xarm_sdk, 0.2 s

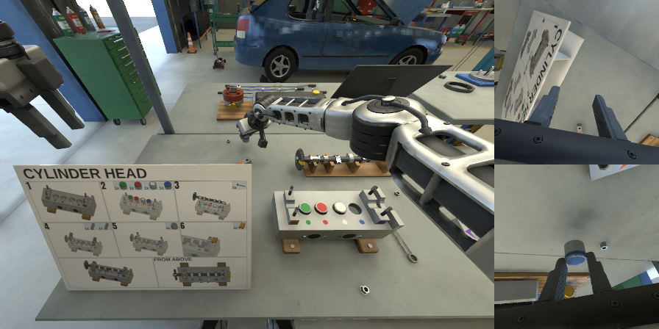R 672 4 68, 50 29 -82, -50 86 0, 30. L 370 330 298, 0 0 -100, 96 26 0, 50. Base. Head 0 47. Camera 120 0 478, 68 0 -73, 0 -100 0
right.set_servo_cartesian([671.6, 3.7, 67.7, -179.9, 35.0, -149.8])
right.set_gripper_position(229)
left.set_servo_cartesian([370.3, 330.3, 298.1, 179.9, 0.1, 105.2])
left.set_gripper_position(384)
base.move(0.0, 0.0, 0.0)
head.move(0.0, 47.0)

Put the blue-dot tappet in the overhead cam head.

right.set_servo_cartesian([671.2, 4.2, 68.8, -180.0, 34.9, -149.8])
right.set_gripper_position(0)
left.set_servo_cartesian([370.3, 330.3, 298.1, 180.0, 0.2, 105.2])
base.move(-0.2, 0.0, 0.0)
